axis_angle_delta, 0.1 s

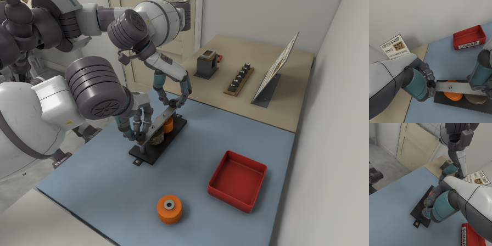R 696 -89 950, 0 1 -100, -18 98 1, 14, tips 32 41 153, 33 71 153, 9 80 153. L 701 89 945, 0 -1 -100, -86 -50 1, 21, tips 20 -37 153, 34 -79 154, 9 -79 154. Base. Camera 1019 -398 1373, -36 65 -67, 87 49 0

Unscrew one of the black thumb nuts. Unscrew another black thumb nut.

right position: 0.4 0.2 0.1; rotation: -0.05 0.00 1.00 5.4; gripper: 0.0; thumb: -0.8 1.5 -0.5; index: 0.0 -0.2 0.0; middle: -0.1 -0.5 -0.2
left position: 0.1 0.0 0.1; rotation: 0.15 0.05 0.99 5.2; gripper: 0.6; thumb: 0.6 -2.7 -0.9; index: -0.2 1.2 -0.4; middle: 0.0 1.3 -0.6
base: 0.0 0.0 0.0
